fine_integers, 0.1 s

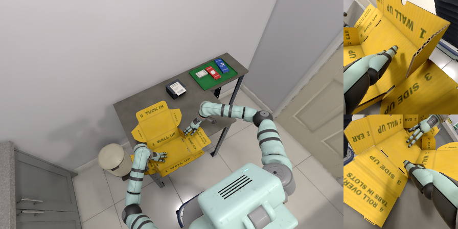R 526 -186 852, -1 -15 -99, 8 99 -15, 24, tips 46 87 62, 22 120 81, 3 128 87. L 481 153 820, 0 34 -94, -3 94 34, 26, tips 47 -87 62, 23 -121 81, 3 -132 82. Base. Camera 132 133 1852, 49 -20 -85, -48 -88 -7
52643,-18568,85206,-1294,-31271,2330,2416,4647,8712,6213,2227,11988,8111,338,12788,8677,48086,15260,82025,-405,30901,5417,2596,4669,-8745,6228,2265,-12050,8105,312,-13153,8193,0,0,0

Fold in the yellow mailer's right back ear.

53538,-15385,85030,-1261,-31214,2263,2515,4656,8707,6215,2273,12038,8116,399,12879,8613,48099,15402,81434,-355,30873,6066,2303,4675,-8766,6236,2257,-12067,8056,312,-12452,9041,4,-12,0
